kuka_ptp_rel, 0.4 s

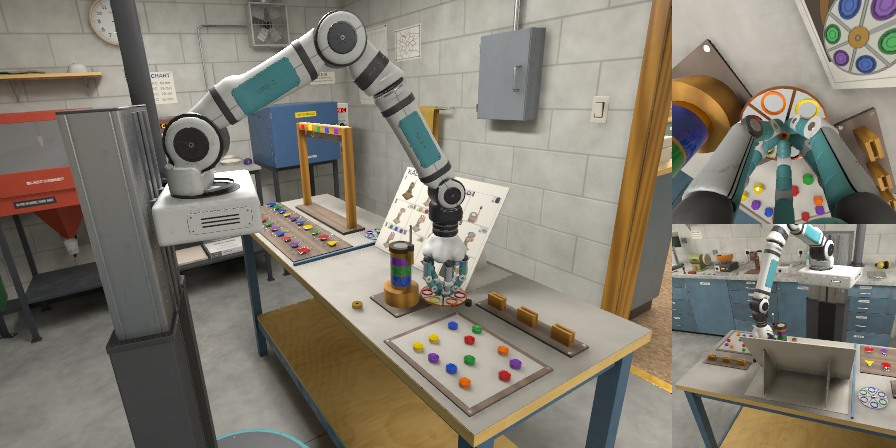R joints 9 54 97 -1 29 64, 594 -85 40, 0 -1 -100, 31 -95 1, 11, tips 0 -14 147, 13 -5 147, 8 11 148, -8 11 147, -13 -4 147. Torso joints 806. Base. Camera 121 -896 535, 23 92 -32, 96 -26 -6

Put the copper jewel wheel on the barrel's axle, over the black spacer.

PTP_REL {A1 0.44, A2 -0.58, A3 -0.19, A4 0.75, A5 0.78, A6 23.71}
GRIP(0.0)
